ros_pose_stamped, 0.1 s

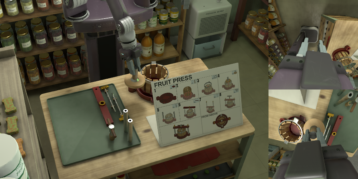R 483 -21 1099, 26 12 -96, 41 -91 0, 25. L 91 412 1136, 0 0 -100, 99 -14 0, 36. Base. Camera 1646 -447 2173, -68 25 -69, 34 94 1
right_pose: {position: {x: 0.4829, y: -0.0214, z: 1.0990}, orientation: {x: -0.968, y: -0.206, z: -0.142, w: 0.031}}
right_gripper: {position: 0.0254}
left_pose: {position: {x: 0.0911, y: 0.4120, z: 1.1359}, orientation: {x: 0.755, y: 0.655, z: -0.002, w: 0.001}}
left_gripper: {position: 0.0357}
base: {forward: 0.0000, left: 0.0000, turn_left: 0.000}

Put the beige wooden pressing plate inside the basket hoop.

right_pose: {position: {x: 0.4538, y: 0.0323, z: 1.1013}, orientation: {x: -0.953, y: -0.264, z: -0.142, w: 0.043}}
right_gripper: {position: 0.0003}
